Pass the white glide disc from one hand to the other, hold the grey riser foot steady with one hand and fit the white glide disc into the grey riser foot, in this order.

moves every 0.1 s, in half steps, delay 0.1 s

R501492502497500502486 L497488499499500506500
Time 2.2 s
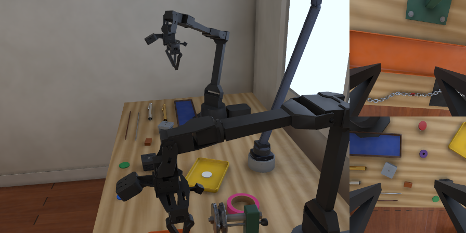C523 R494591588501600501516501401066 L496628388502600500517500401066

R503500493498500501500 L497486507502502506500
R505512482499502503500 L498486516504504509500
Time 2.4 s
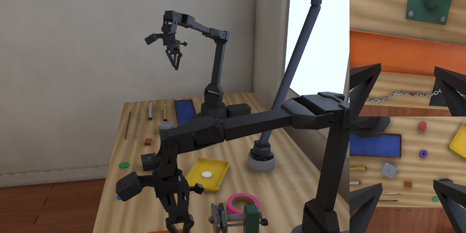C523 R494591588501600501516501401054 L496628388502600500517500401066

R513536458501504502500 L500486532510506515500
R521560431501504502500 L500488550516508520500
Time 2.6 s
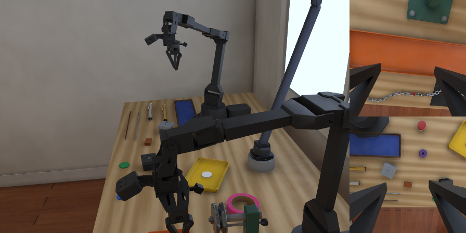C523 R494592586501600501514501401052 L495628389500600502516502401066

R528580409501506502500 L501490569522510526500
R533592396499506503500 L502492585527512530500
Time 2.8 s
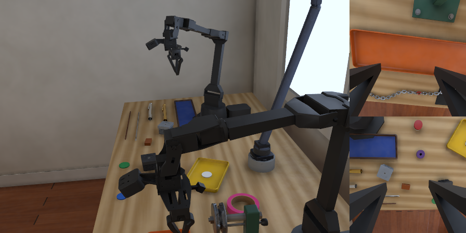C523 R496598580501600502512502401052 L496628393495600508514508401066

R538598388499506503500 L503492594530514533500
R542598383498506504500 L502494600532514534500
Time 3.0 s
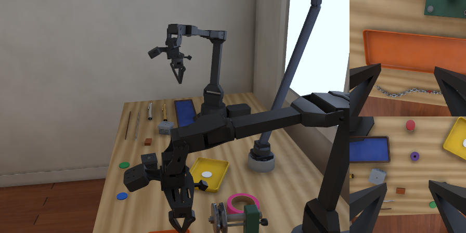C523 R499606571500600502510502401052 L496628400489598516510517402066

R543594382498508504500 L502494600533514535500
R544590379496508505500 L500494601535512534500
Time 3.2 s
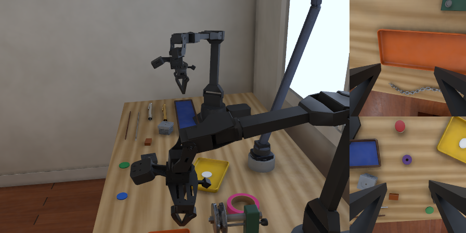C523 R502614562500600502507502400052 L496629408482595525504526404066

R542586380495508503500 L501492598535512534500
R542586380495508503500 L503492597535512534500
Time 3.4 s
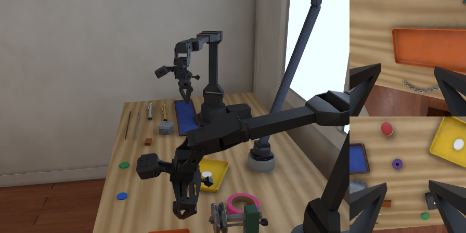C523 R505621553499600502504502400052 L496629415475591534499535406066

R542586380495508503500 L505492593532510534500
R543582377495508503500 L503492587530510530500
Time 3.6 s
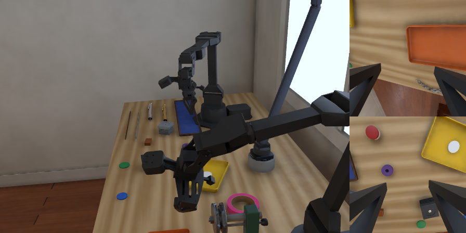C523 R508630544499600502501502400052 L496630422469585543493543410066

R542582376494508502500 L501490574526508524500
R541582374494508502500 L501490555519506518500
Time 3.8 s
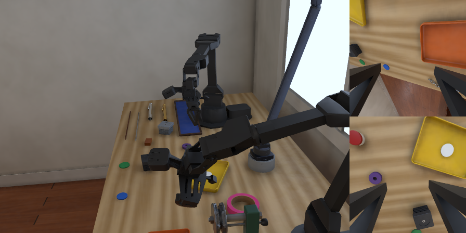C523 R511637535498600503499503400052 L497630428465579550487549414066

R539582372494508502500 L500488536513502513500
R541582374494508502500
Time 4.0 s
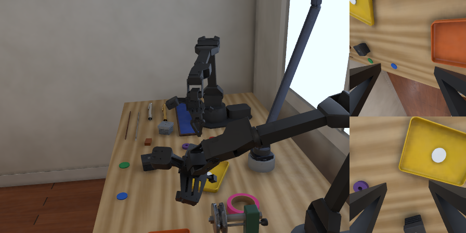C523 R514645526498600503496502400052 L497630432464576553485552416066

R538574385494508502500
R535562402494506502500
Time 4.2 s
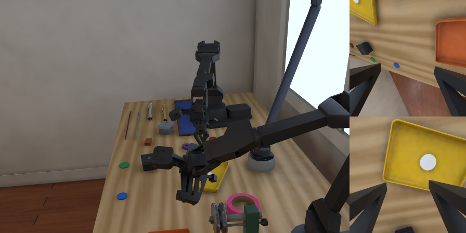C523 R517653517498600503493503400052 L497630432463576554485553416066

R526538427494504502500
R515514454
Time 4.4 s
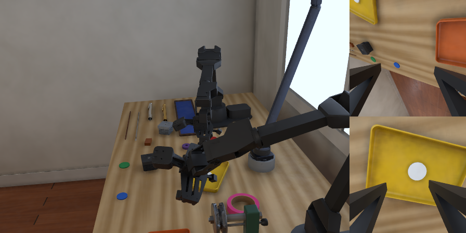C523 R519658512498600503492503400052 L497630432463575554485553416066

hold
R502486482
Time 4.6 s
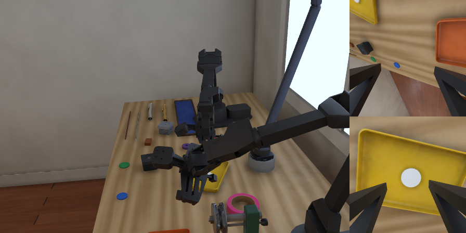C523 R520660510498600503492503400052 L497630432463575554485553416066

hold
R498488489496500501500
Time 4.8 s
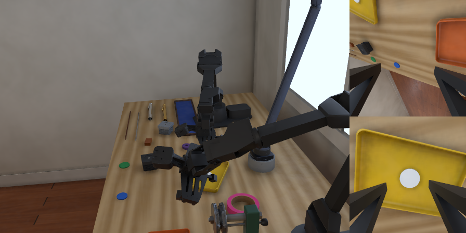C523 R520660510498600503492503400052 L497630432463575554485553416066

R491498494497500502500
R486512493
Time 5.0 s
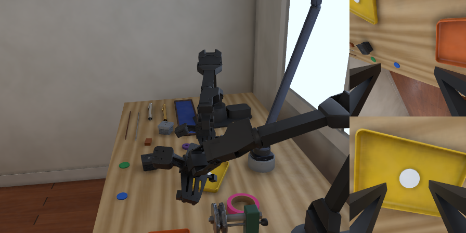C523 R520660510498600503492503400052 L497630432463575554485553416066

R481526486
R478542488499498503500
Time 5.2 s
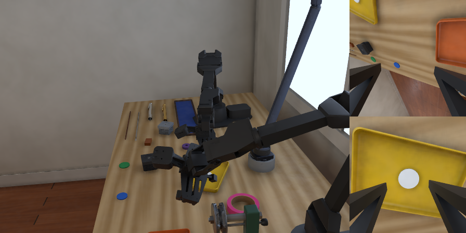C523 R519662509498600502492502400052 L497630432463575554485553416066

R478554493501498502500
R482550495501500502500
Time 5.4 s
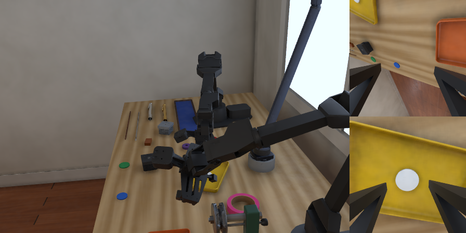C523 R518667509497600504493504400052 L497630432463575554485553416066

R486538497
R492524498
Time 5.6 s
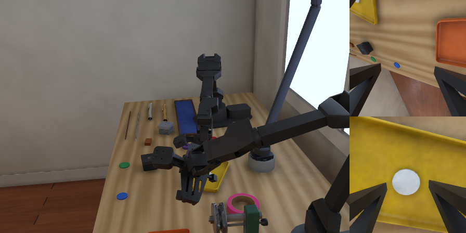C523 R518672508497600505493504400052 L497630432463575554485553416066

R493512497498500501500
R495500496
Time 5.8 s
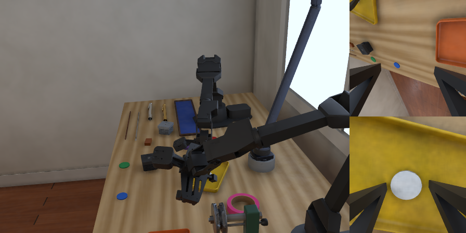C523 R517673509497600505493505400052 L497630432463575554485553416066

R497494492496500501500
R497492492
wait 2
R497492492496500501483
hold
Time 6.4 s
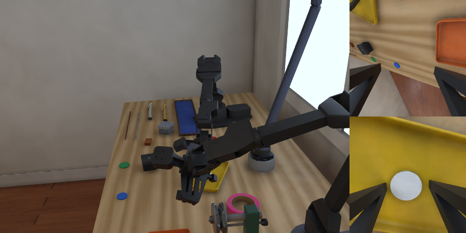C523 R517673509497600505493504400052 L497630432463575554485553416066

hold
hold
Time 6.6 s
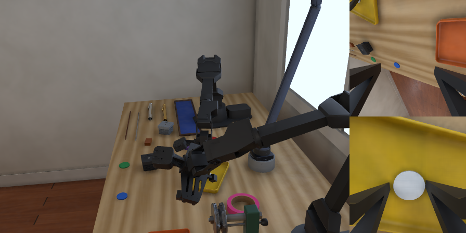C523 R517673508497600504493504400038 L497630432463575554485553416066

R497486492496500501495 L500486507502502506484
R497468488494500502500 L500488514504502509500
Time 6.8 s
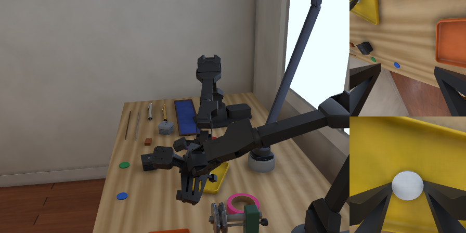C523 R517673508497600504493504400037 L497630432463575554485553416066

R496444486491500501500 L502488528509504513500
R496414486488502501500 L504490548517506518500
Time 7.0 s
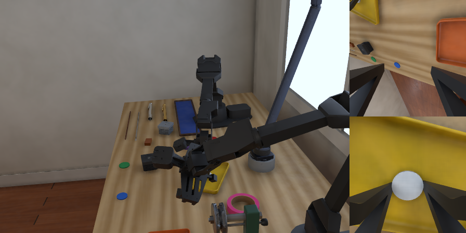C523 R517673509497600505493505400037 L497630433462575555484553417050

R492390488482502498500 L504492567526510524500
R487380495469504494500 L505498583531512528500
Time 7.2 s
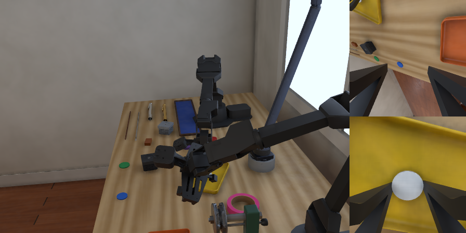C523 R518671509497600505492505400037 L497631437460571558480556419050

R478388503457506490500 L506502592536512529500
R470408513451508487500 L507506599538510528500
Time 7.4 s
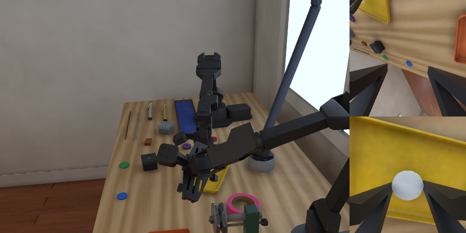C523 R518664508499600499492499400037 L497631443458563566472560425050

R468422517447510485500 L508506601539510526500
R470426516446510484500 L508500601542508527500
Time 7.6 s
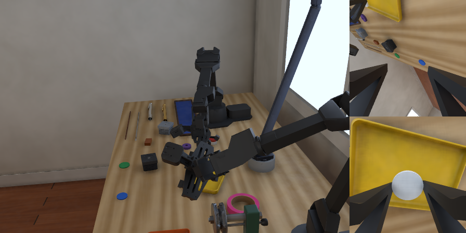C523 R516659510503599488490488401037 L498632451456552573463564432050

R473426513446508484500 L508498601542510527500
R476426511446508484500 L505494598542508527500
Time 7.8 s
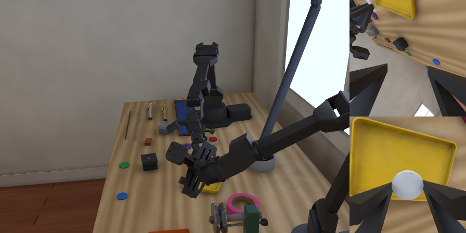C523 R514656512508596475487476404037 L499632459455541579455566440050

R475426510444510485500 L504490596543510529500
R475426510444512485500 L502484595545508530500
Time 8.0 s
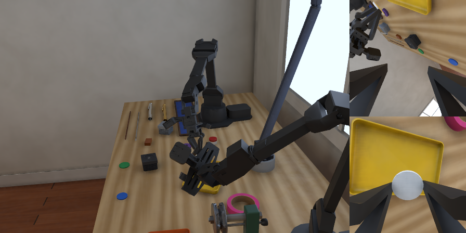C523 R512652513512592463485465408037 L499633466455529585448568449050

R475426510446512484500 L499480595543510531500
R473426511446512484500 L500482597543510531500
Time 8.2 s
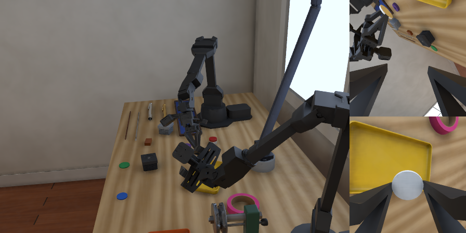C523 R511649514515586450482453414037 L500632474456516588440568458050

R473426511446512484500 L501482598544510533500
R473424511444512482500 L501480598545510535500
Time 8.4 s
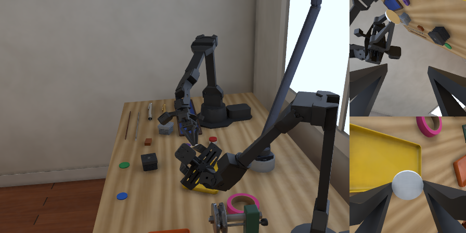C523 R509645515518578440478443420037 L500633481458504591434567467050

R475422512446512481500 L502480600543512536500
R475420512445512479500 L504480599543512536500
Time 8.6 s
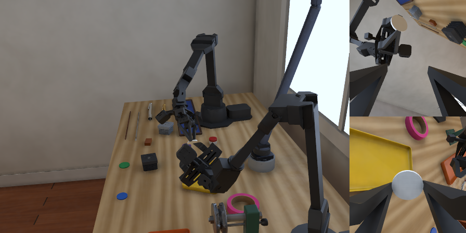C523 R508642516520568430474434429037 L501633489461490592427565476050

R475418512446512481500 L505482598543512536500
R476420514447512482500 L506482592540512534500
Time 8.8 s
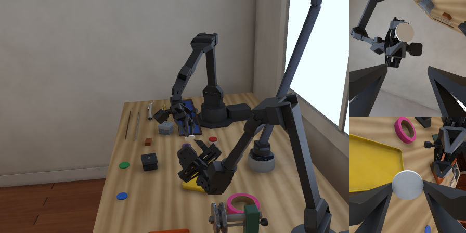C523 R506638517522557421469427439037 L501632496466478591421560485050

R476424514451512485500 L508482584537510530500
R479434512461510488500 L506482566530508526500
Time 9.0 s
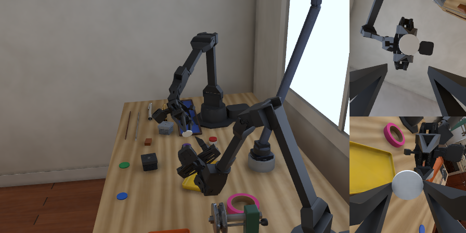C523 R505634518522546414465421449037 L502633503471466590416554493050

R484446508470508491500 L505484547523506520500
R489460502 L502484528
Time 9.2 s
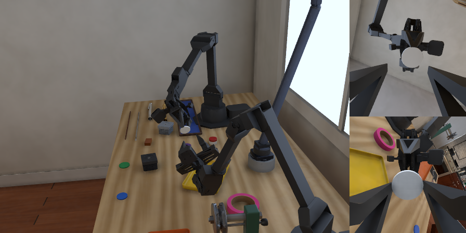C523 R503631519522537410460419458037 L503633508475459588413550499050

R494468499
R496474498493502500500
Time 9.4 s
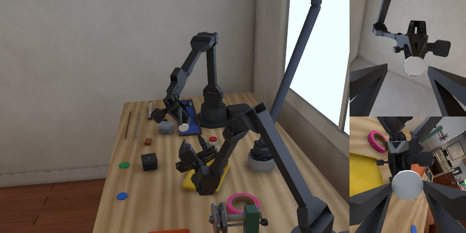C523 R503629519521533408459418461037 L503633510477456587412547501050

hold
hold
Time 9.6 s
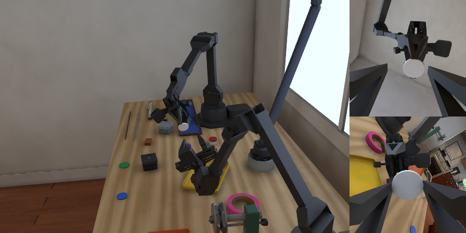C523 R502629519521532408458418462037 L503633510477455586412547501050

L496466505508500504500
L493452507511498505500
L482440512511494502500
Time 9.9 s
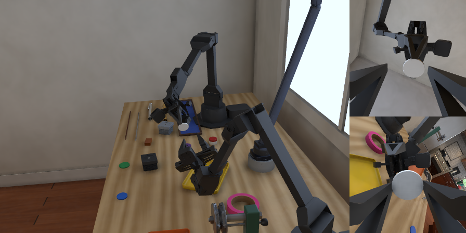C523 R502629519521532408458418462037 L502633510477455586412547501050

L475430517511492502500
L474424522512492504500
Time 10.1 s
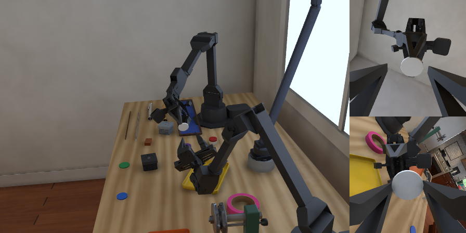C523 R502629519521532408458418462037 L500631511474454585413549500050

L476428526512494504500
L485446527509496503500
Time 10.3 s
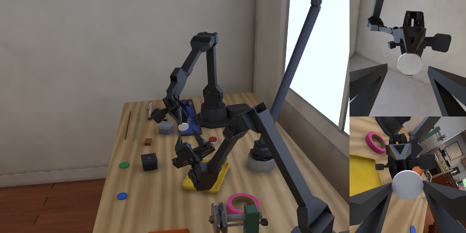C523 R502629519521532408458418462037 L498628513472454584413549498050

L491462526507498503500
L497470521
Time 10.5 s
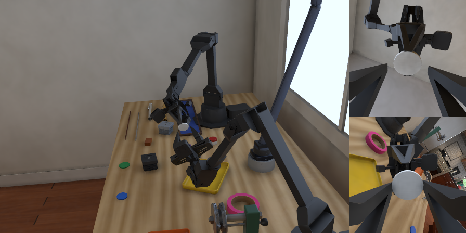C523 R502629519521532408458418462037 L497627515471453584413549498050

L498472516
L498474508
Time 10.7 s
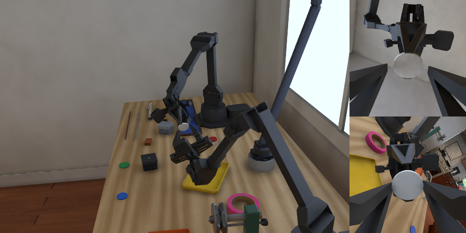C523 R502629519521532408458418462037 L497626516471453583413549498050

L498476504
L499476503
